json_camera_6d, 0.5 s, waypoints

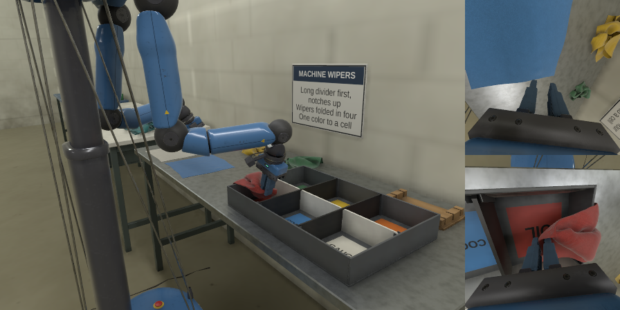R 114 117 1131, -13 84 53, -59 -49 64, 11. L -129 -51 1548, 53 79 31, 78 -60 20, 24. Base. Camera 512, -5 -96 -29
{"right": {"position": [0.114, 0.117, 1.131], "rotation": [-0.794, 0.236, -0.560, -0.594, -0.492, 0.636], "gripper": 0.011}, "left": {"position": [-0.129, -0.051, 1.548], "rotation": [-0.338, -0.134, 0.932, 0.779, -0.596, 0.196], "gripper": 0.024}, "base": [0.000, 0.000, 0.000]}

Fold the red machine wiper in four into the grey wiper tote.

{"right": {"position": [0.119, 0.128, 1.125], "rotation": [-0.799, 0.229, -0.556, -0.593, -0.455, 0.665], "gripper": 0.006}, "left": {"position": [-0.129, -0.051, 1.548], "rotation": [-0.338, -0.134, 0.932, 0.779, -0.596, 0.196], "gripper": 0.024}, "base": [0.000, 0.000, 0.000]}
